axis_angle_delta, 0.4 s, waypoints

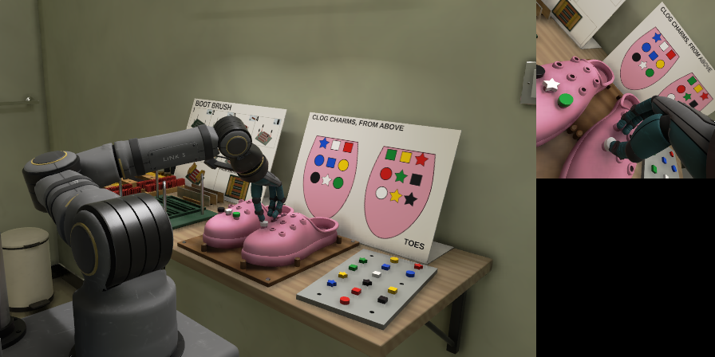R 489 155 92, 6 0 -100, 100 1 6, 19, tips 13 23 104, 20 55 105, 6 55 105. Base. Camera -238 -530 420, 71 67 -24, 69 -72 3

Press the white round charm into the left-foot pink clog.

position: 0.8 -0.2 -0.9; rotation: -0.03 -1.00 -0.01 3.0; gripper: 1.9; thumb: 0.0 -0.1 0.0; index: 0.0 0.0 0.0; middle: 0.0 -0.1 0.0
base: 0.0 0.0 0.0
